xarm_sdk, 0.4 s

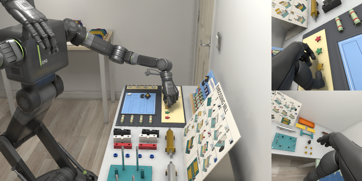R 426 -408 548, -1 0 -100, 100 0 -1, 96, tips 15 -12 123, 21 106 124, 4 106 125, -13 107 122, -28 104 102. L 561 312 15, 0 0 -100, -65 76 0, 20, tips 17 -23 107, 17 -71 108, 6 -44 74, -10 -40 66, -21 -39 60. Base. Camera 1080 -1048 818, -42 80 -44, 89 45 -2
right.set_servo_cartesian([426.5, -407.8, 548.2, -179.6, 0.0, 90.1])
right.set_gripper_position(850)
right.move_thumb(15.0, -12.0, 123.1)
right.move_index(21.1, 105.6, 124.2)
right.move_middle(4.0, 106.3, 125.3)
right.move_ring(-12.5, 106.7, 121.6)
right.move_little(-28.1, 104.4, 102.2)
left.set_servo_cartesian([560.7, 312.3, 15.4, -180.0, -0.1, -139.6])
left.set_gripper_position(177)
left.move_thumb(16.6, -22.6, 106.5)
left.move_index(16.8, -71.2, 107.6)
left.move_middle(6.2, -43.8, 74.1)
left.move_ring(-9.5, -40.1, 66.1)
left.move_little(-21.5, -39.2, 59.7)
base.move(0.0, 0.0, 0.0)

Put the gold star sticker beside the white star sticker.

right.set_servo_cartesian([426.4, -407.6, 548.3, -179.7, 0.0, 90.1])
left.set_servo_cartesian([560.8, 313.0, 6.5, -180.0, -0.1, -139.6])
left.set_gripper_position(176)
left.move_thumb(16.7, -22.3, 106.5)
left.move_middle(6.2, -43.6, 73.7)
left.move_ring(-9.6, -39.9, 65.3)
left.move_little(-21.4, -39.2, 59.8)
